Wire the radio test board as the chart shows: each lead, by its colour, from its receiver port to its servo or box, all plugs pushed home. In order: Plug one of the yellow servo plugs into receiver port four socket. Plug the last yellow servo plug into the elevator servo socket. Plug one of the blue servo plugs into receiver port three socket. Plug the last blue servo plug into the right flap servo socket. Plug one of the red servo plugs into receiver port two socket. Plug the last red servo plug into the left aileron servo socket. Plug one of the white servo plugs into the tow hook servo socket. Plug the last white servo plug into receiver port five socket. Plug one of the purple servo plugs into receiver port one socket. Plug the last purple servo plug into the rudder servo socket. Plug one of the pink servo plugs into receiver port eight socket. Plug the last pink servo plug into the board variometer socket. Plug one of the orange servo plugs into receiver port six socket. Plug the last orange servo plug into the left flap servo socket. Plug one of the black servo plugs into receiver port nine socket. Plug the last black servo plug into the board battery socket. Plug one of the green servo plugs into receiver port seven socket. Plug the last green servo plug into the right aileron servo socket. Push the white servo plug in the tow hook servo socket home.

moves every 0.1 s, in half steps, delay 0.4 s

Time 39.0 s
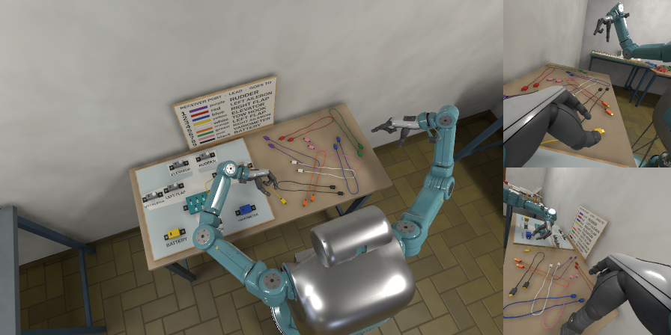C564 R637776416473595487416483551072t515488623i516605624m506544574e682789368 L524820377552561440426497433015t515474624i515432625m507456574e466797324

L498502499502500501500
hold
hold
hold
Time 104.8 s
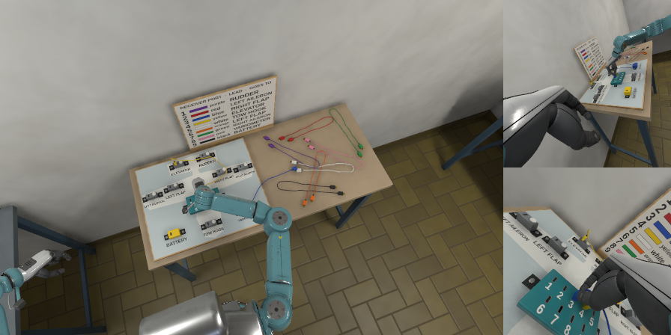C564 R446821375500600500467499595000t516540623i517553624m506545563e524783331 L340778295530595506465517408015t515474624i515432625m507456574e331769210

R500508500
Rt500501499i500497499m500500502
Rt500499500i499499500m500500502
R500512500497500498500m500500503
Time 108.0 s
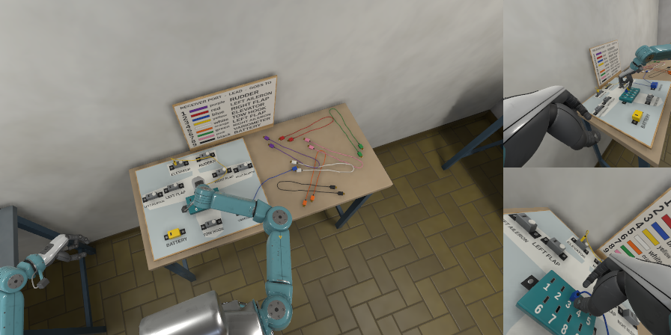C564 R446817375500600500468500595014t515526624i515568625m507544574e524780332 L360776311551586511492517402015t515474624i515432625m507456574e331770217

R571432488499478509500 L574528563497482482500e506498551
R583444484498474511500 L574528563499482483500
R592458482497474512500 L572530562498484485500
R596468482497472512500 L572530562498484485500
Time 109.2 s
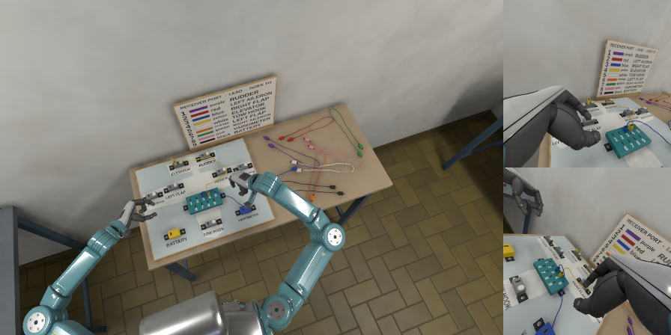C564 R492787365481598494430491571015t515526624i515568625m507544574e570775313 L409794352572564528532505405015t515474624i515432625m507456574e341775255

R597474480497480508500 L543514536499492494500
R589472482499482506500
R554480489500490504500
R519492496
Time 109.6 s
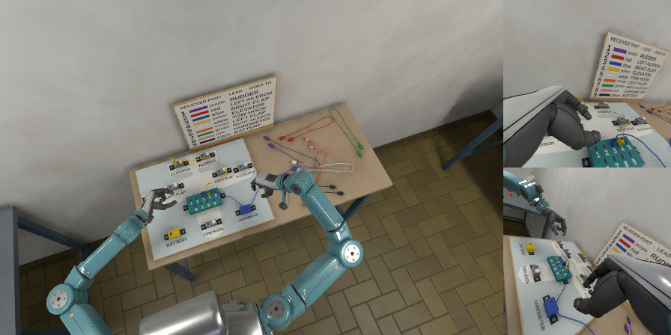C564 R511783361475596490421486560015t515526624i515568625m507544574e580773304 L423799363574559532539501408015t515474624i515432625m507456574e349779267

R502500501498498499500 L499502502
hold
hold
B500499500
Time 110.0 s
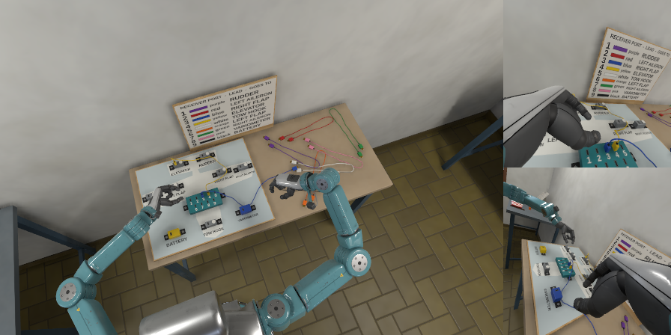C564 R526778357472595487416482551015t515526624i515568625m507544574e584772297 L427799366574558534542500409015t515474624i515432625m507456574e355782272

B500495500
B500488500
B500480500
B500472500
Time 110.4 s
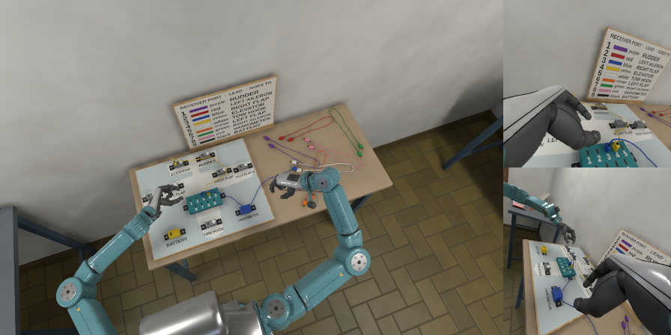C564 R526778358472595486416483551015t515526624i515568625m507544574e584772297 L427800367574558534542500409015t515474624i515432625m507456574e355782272

B500464500
B500457500
B500450499
B501445499
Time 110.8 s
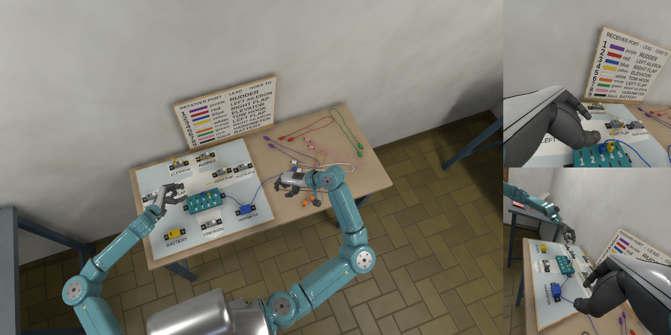C564 R533778360472595486416483551015t515526624i515568625m507544574e592772300 L434800369574557534542500409015t515474624i515432625m507456574e362782275

B501441500
B500437500
B500434500
B500432499
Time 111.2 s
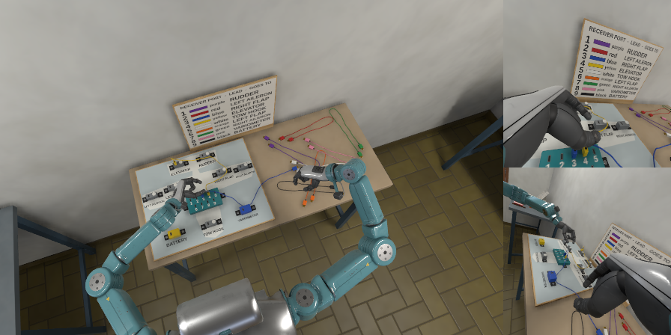C564 R554778367472595486416483551015t515526624i515568625m507544574e612772307 L455800376574558534542500409015t515474624i515432625m507456574e383782282

B500431499
L500500500 B500432500
B501433500
R498500499 B501435500
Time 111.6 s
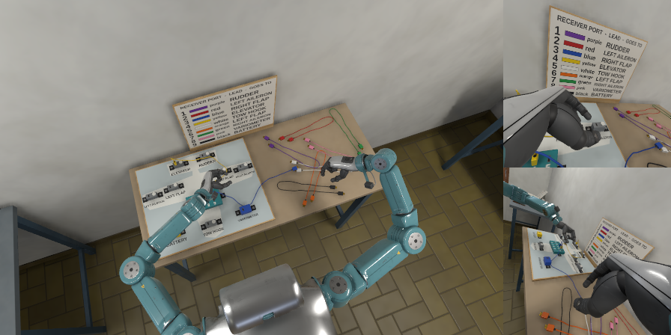C564 R582778377472595486416483551015t515526624i515568625m507544574e640772316 L483800386574558534541500409015t515474624i515432625m507456574e411782292

B500439499
B500443499
B500448500
B500453500
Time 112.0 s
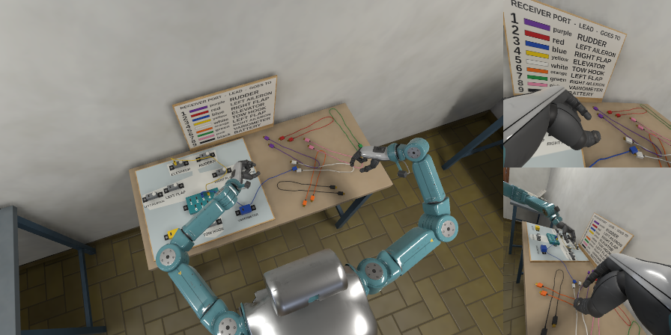C564 R610778387472595486416483551015t515526624i515568625m507544574e669772326 L511800396574558534541500409015t515474624i515432625m507456574e439782302

B500460500
B500467500
B500475500
B501483500
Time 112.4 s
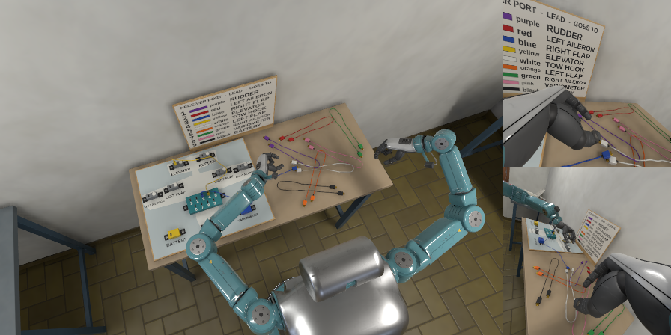C564 R633778394472595486416483551015t515526624i515568625m507544574e691772334 L534800404574558534541500409015t515474624i515432625m507456574e462782309

B501491500
hold
hold
hold
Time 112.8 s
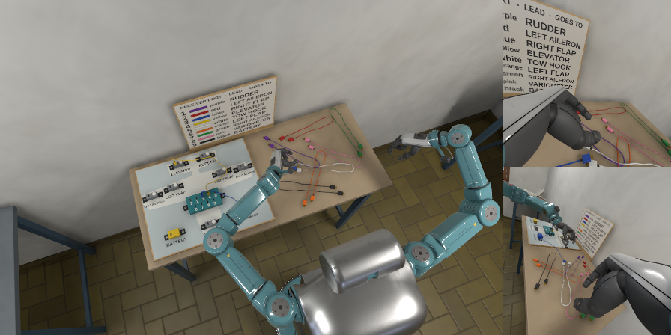C564 R644778398472595486416483551015t515526624i515568625m507544574e702772338 L546800408574558534541500409015t515474624i515432625m507456574e473782313

hold
hold
L489534498501502498500
L477566495502504497500
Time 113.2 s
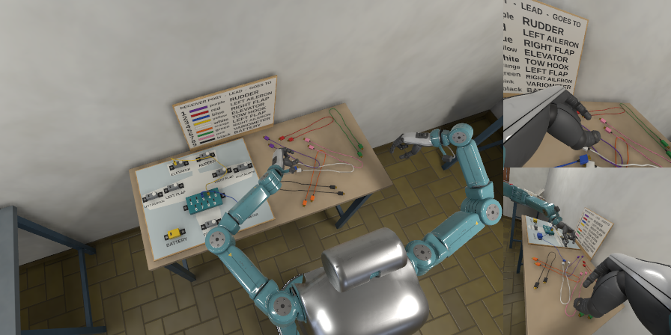C564 R644778398472595486416483551015t515526624i515568625m507544574e703772338 L546800408575558534541500409015t515474624i515432625m507456574e473782314

L473582495501506494500
L473580495501506494500
L477578495503506495500e493530481
L480572495503506495500
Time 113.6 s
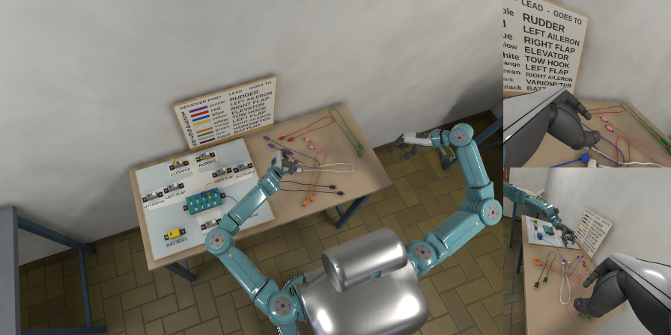C564 R645778398472595486416483551015t515526624i515568625m507544574e703772338 L544804407575557533540500409015t515474624i515432625m507456574e473783313

L485560498502506497500
L491548499
L497528501
L500510500501500498500
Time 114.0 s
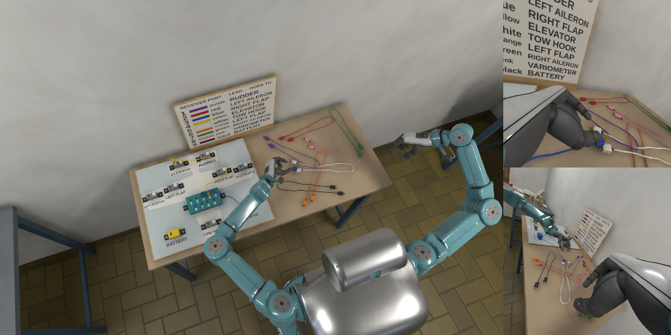C564 R645778398472595486416483551015t515526624i515568625m507544574e703772338 L539823406579553530536500407015t515474624i515432625m507456574e470793307

L500500500
hold
hold
hold
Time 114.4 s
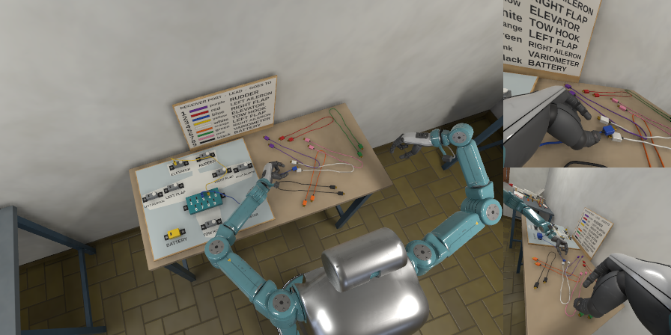C564 R645778398472595486416483551015t515526624i515568625m507544574e703772338 L538830406581552529534500406015t515474624i515432625m507456574e471796307

L520500505
L539502513500498500500
L544508513500496500500
L538514512
L528518508500498500500
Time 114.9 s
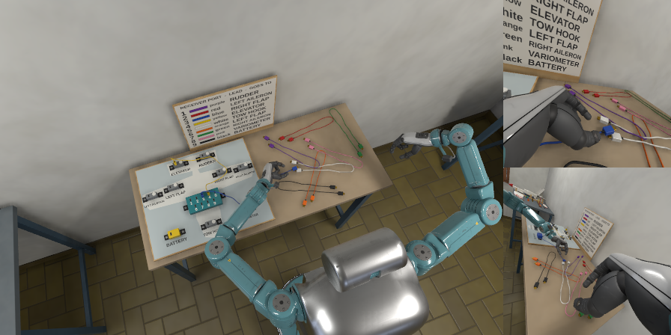C564 R645778398472595486416483551015t515526624i515568625m507544574e703772338 L538829406581551530534500406015t515474624i515432625m507456574e472797307

L518520504
L511522502
L506518501
L503510502
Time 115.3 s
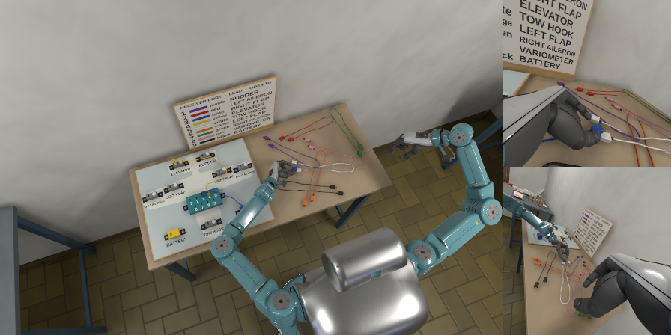C564 R645778398472595486416483551015t515526624i515568625m507544574e703772338 L546831409580551531536500407015t515474624i515432625m507456574e477802310

hold
L500500500
hold
hold
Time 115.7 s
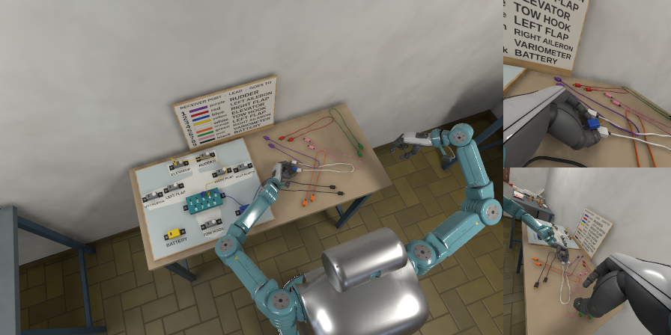C564 R645778398472595486416483551015t515526624i515568625m507544574e703772338 L549836409580551531536500407015t515474624i515432625m507456574e480806311

Lt500496500i500505500
hold
Lt500496500i500505500
Lt500496500i501506500
Lt500496500
Lt500496500i501506500
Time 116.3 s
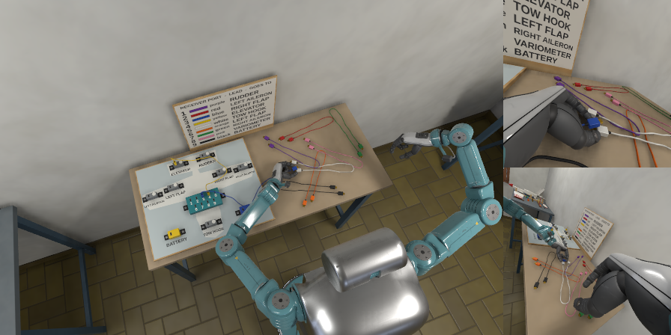C564 R645778398472595486416483551015t515526624i515568625m507544574e703772338 L549836409580551531536500407012t515473624i515434626m507456574e480806311

Lt500499500i500502500
Lt500495499i500506498m500500499
Lt500490497i501511496m500500497
Lt501487496i502513495
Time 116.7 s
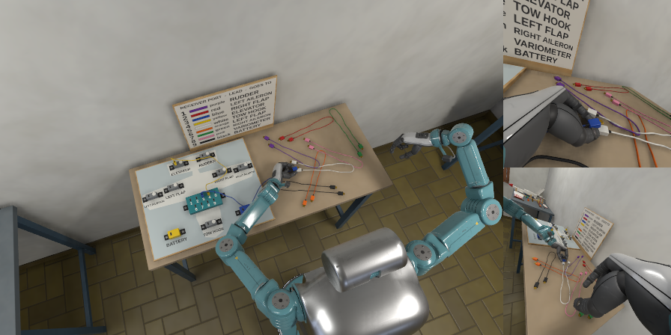C564 R645778398472595486416483551015t515526624i515568625m507544574e703772338 L549836409580551531536500407006t516469625i516440626m507456574e480806310

Lm500500497
Lt501486496i502513496m500500497
Lm500500497
Lm500500497
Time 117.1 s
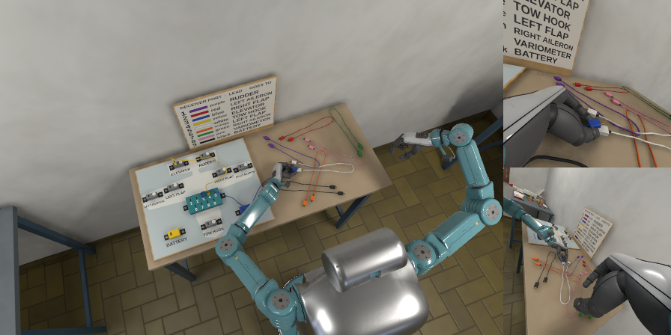C564 R645778398472595486416483551015t515526624i515568625m507544574e703772338 L549836409580551531536500407004t515468624i516442625m507456572e480806311

hold
Li502513495m500500497
hold
L500490500
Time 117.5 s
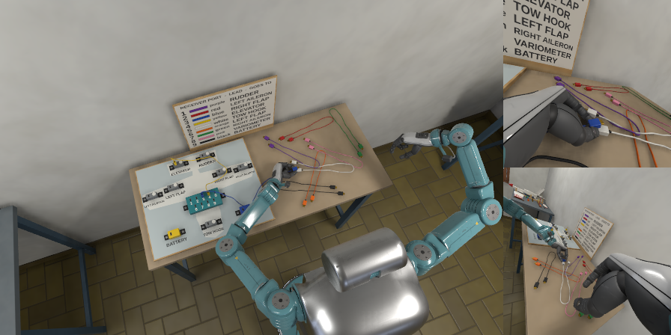C564 R645778398472595486416483551015t515526624i515568625m507544574e703772338 L549836409580551531536500407004t515468624i516442626m507456568e480806311

L496470500m500500497
L487446499497500505500e480456506
L475430499495500511500e471430508
L463424498492500521500
L453428499489500529500
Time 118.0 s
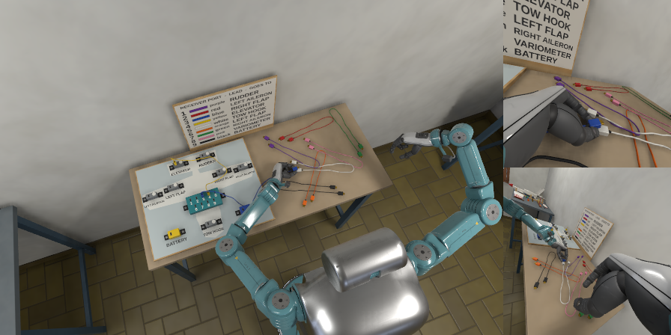C564 R645778398472595486416483551015t515526624i515568625m507544574e703772338 L549834409580551531536500407004t515468624i516442626m507456566e479804311

L449438499486500534500
L446448497487500536500
L444456496487502536500
L443462497486502534500
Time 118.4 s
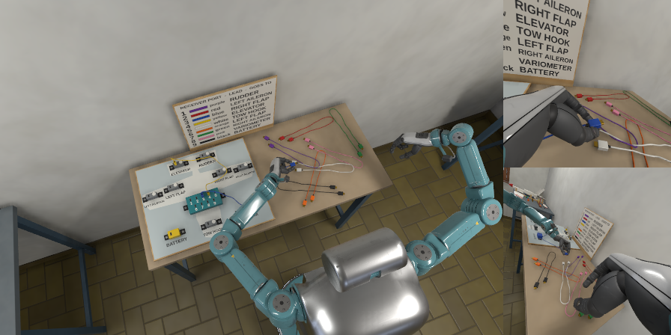C564 R645778398472595486416483551015t515526624i515568625m507544574e703772338 L542820409574561529536500407004t515468624i516442625m507456564e474788312

L443468497486500534500
L444472498488500535500
L444474498488500535500e508454505
L442478499487500536500e512456507
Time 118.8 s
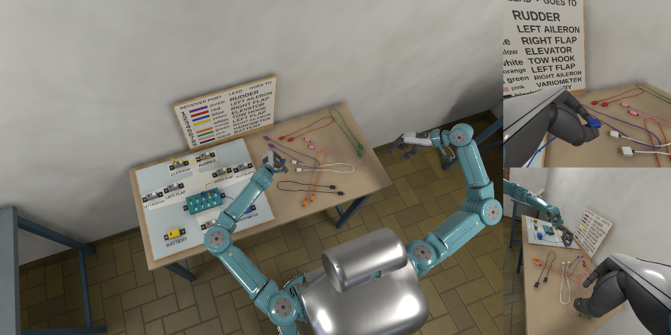C564 R645778398472595486416483551015t515526624i515568625m507544574e703772338 L530810408555581522536501407004t515468624i516442625m507456564e472774313

L442482499487500536500e513464506
L443486497486500534500e515468507
L443488497486500534500e517474511
L444492498488500535500e515480510
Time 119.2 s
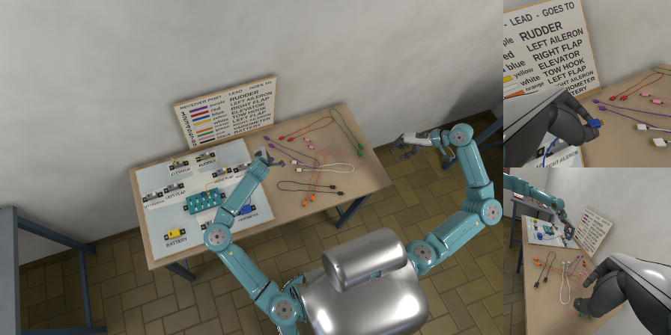C564 R645778398472595486416483551015t515526624i515568625m507544574e703772338 L516804408532594514535502407004t515468624i516442625m507456564e474764314

L444498498487500536500e516480508
L443498497487500536500e517484511
L443498497488500535500e516492512
L444506498488500535500e515492510
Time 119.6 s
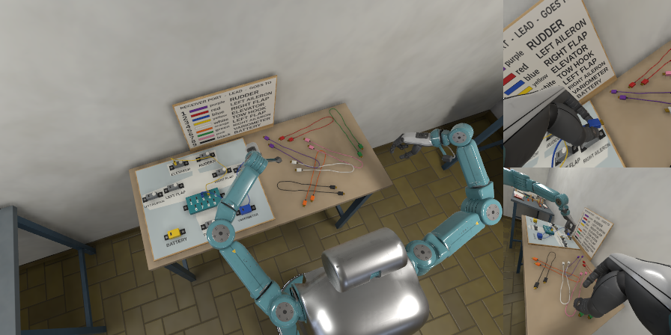C564 R645778398472595486416483551015t515526624i515568625m507544574e703772338 L503802407507600504535501406004t515468624i516442625m507456564e477759316

L443510500488500535500
L444512498487500536500
L446516497487500536500
L446524497488500535500
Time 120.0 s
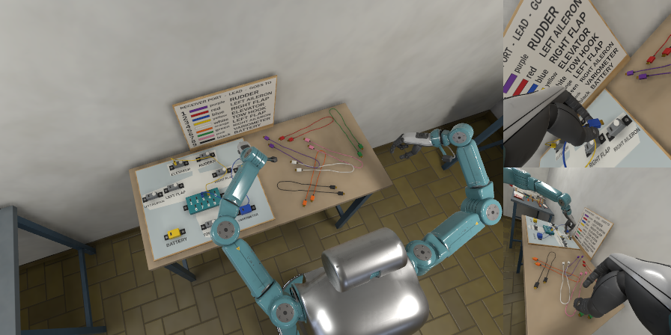C564 R645778398472595487416483551015t515526624i515568625m507544574e703772338 L490801406481598495534502406004t515468624i516442625m507456564e480756318

L447532498486500534500
L449542499486500534500
L458548500489502529500
L468548499496502518500
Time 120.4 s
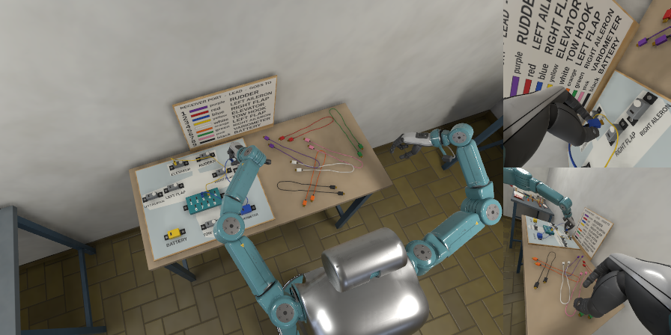C564 R645778398472595486416483551015t515526624i515568625m507544574e703772338 L477804406456589486534502406004t515468624i516442625m507456564e483757320

L479544499499500509500
L489538498
L497524501499500502500
L500512500
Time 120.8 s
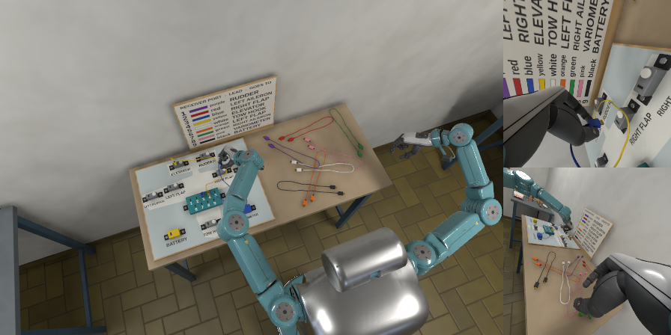C564 R645778398472595486416483551015t515526624i515568625m507544574e703772338 L466812405439576480533501406004t515468624i516442625m507456564e485762322

hold
hold
hold
hold
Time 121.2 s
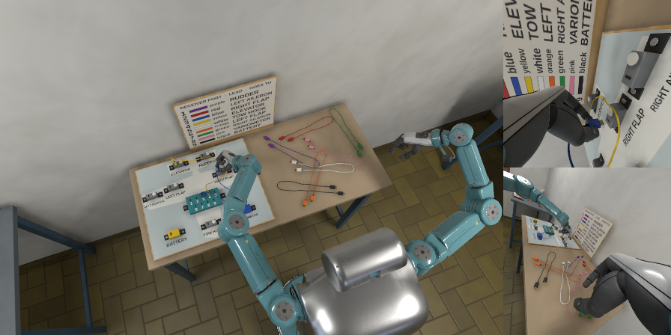C564 R645778398472595486416483551015t515526624i515568625m507544574e703772338 L463820405435573479533502406004t515468624i516442625m507456564e486767323

L500506500503504499500e495494497
L501512498506508501500
L501512498
L500510500501500498500
L499506502493498496500
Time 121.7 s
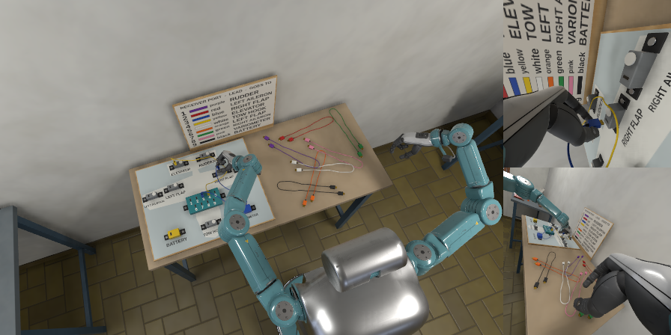C564 R645778398472595486416483551015t515526624i515568625m507544574e703772338 L463820405435573480532503405004t515468624i516442625m507456564e485766323

L499504502490496496500
L500502500503494502500
L501504498519494507500
L499504497517496506500
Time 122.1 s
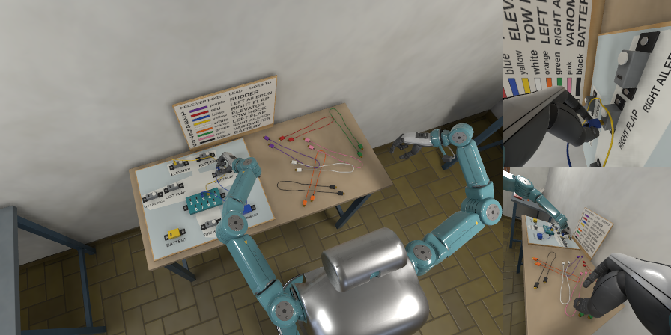C564 R645778398472595486416483551015t515526624i515568625m507544574e703772338 L463822405435574481530503405004t515468624i516442625m507456564e485767323

L500504500504498500500
L500504500492500497500
L502504501489502495500t504486496i502512496m500499499
L502504501490502496500
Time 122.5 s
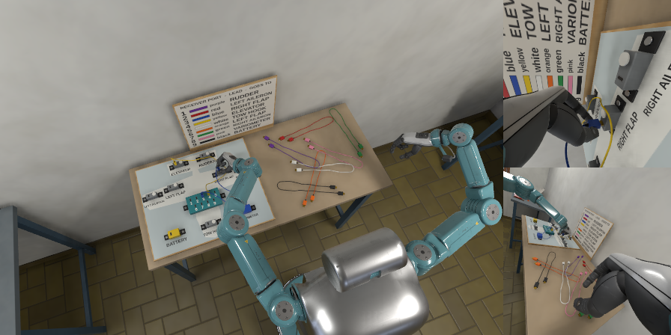C564 R645778398472595486416483551015t515526624i515568625m507544574e703772338 L463823405434573484534510406004t514468624i516442625m507456564e484767322

hold
hold
hold
L501506498511492502500t504479492i504520492
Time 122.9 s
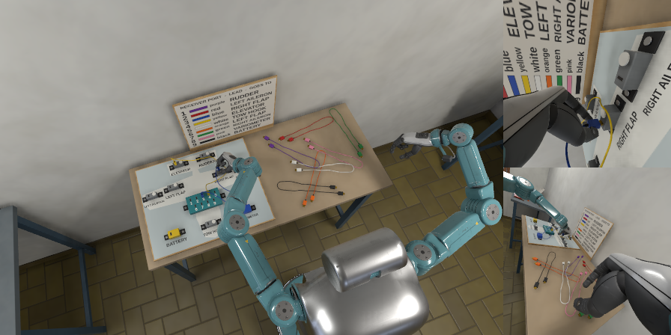C564 R645778398472595486416483551015t515526624i515568625m507544574e703772338 L463823405435574480534505406004t515467624i516442626m507455563e485768323

L501510498518484502500t505472488i505527487
L500512500506480499500
L502514501490484494500i503529486
L504514500487496494500t507474489
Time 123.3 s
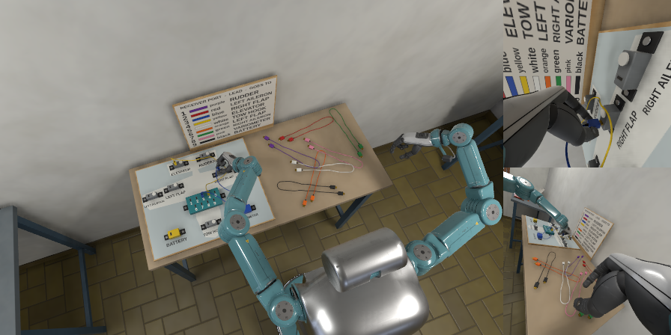C564 R645778398472595486416483551015t515526624i515568625m507544574e703772338 L463823405435574481536507407004t515467624i516442626m507455563e486768323

L507514497493508496500
L504514493504514500500
L503516492516516505500e462488478
L501516494514508504500
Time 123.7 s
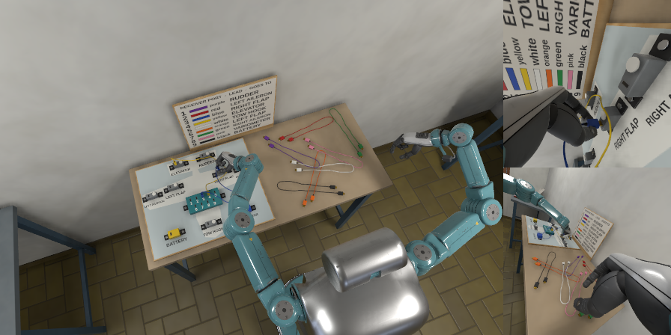C564 R645778398472595486416483551015t515526624i515568625m507544574e703772338 L464823405438574474545506411002t513465623i516441626m507455563e490770326

L502516497506496501500t509474489
L500516500493484496500
L501516503482480491500
L502516501490490494500
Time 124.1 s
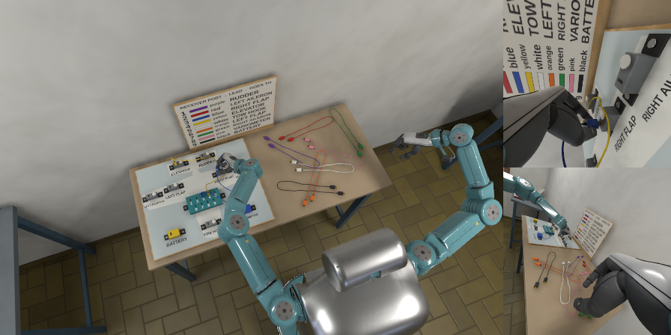C564 R645778398472595487416483551015t515526624i515568625m507544574e703772338 L464823405434574486536515408002t512465623i516441626m507455563e484768323

L504516498501504498500
L501512494501514498500
L500508496495520497500
L499508497492520497500
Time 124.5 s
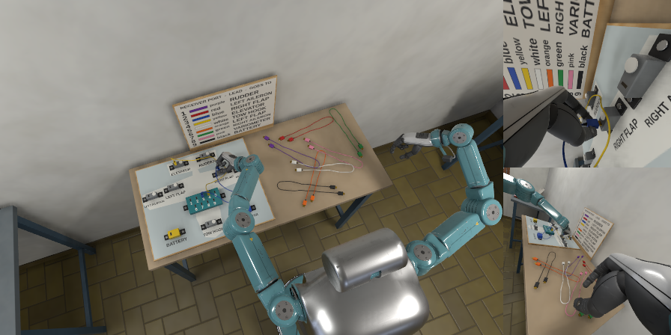C564 R645778398472595486416483551015t515526624i515568625m507544574e703772338 L464823405438574475546509412002t512465623i516441626m507455563e490770326

L499506497492516497500
hold
hold
hold
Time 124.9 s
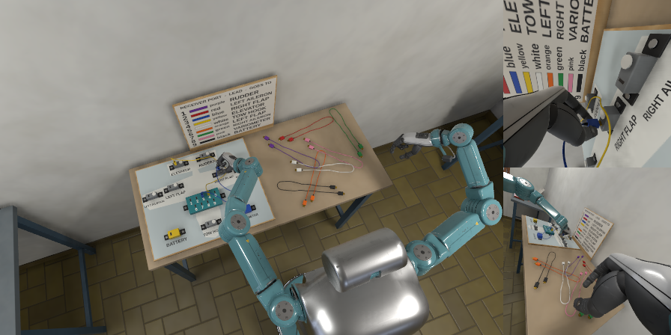C564 R645778398472595486416483551015t515526624i515568625m507544574e703772338 L464823405436574482535508407002t514465624i516441626m507455563e485768323

L498508499507496497500t508470487i507532484
L497510498512490496500t508469486i507533483
L498510496512486496500
L499512497509484496500
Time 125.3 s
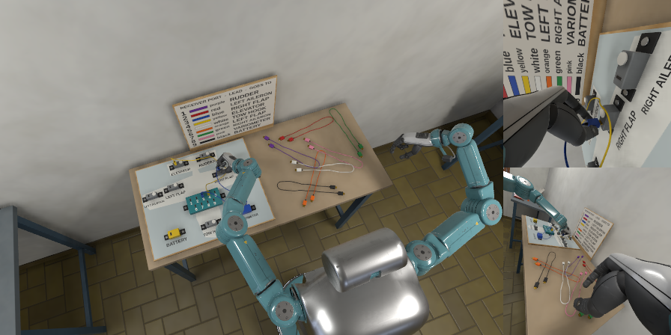C564 R645778398472595486416483551015t515526624i515568625m507544574e703772338 L464823405435574483532506405002t515465624i516441626m507455563e484767322

L500514500499482494500
L502516501486484492500
L504518500486496492500
L507520497493510496500e493496496
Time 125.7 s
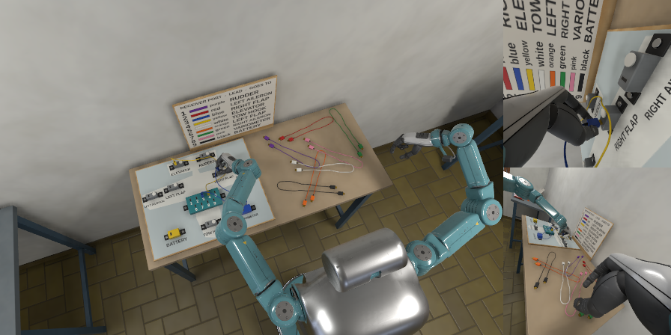C564 R645778398472595487416483551015t515526624i515568625m507544574e703772338 L463823404439577484541514410002t516465624i516441626m507455563e484768322

L506520494503516499500
L506520494510514504500
L506522494511514505500
L506522494512512503500
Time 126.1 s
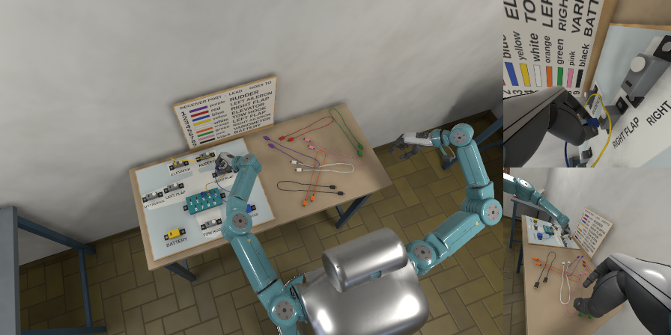C564 R645778398472595487416483551015t515526624i515568625m507544574e703772338 L463823404442578477544507411002t515465624i516441626m507455563e487768324

L503522495511504502500t504470486i507534482
L502524497504494500500
L502522501495488497500
L503518502486486492500
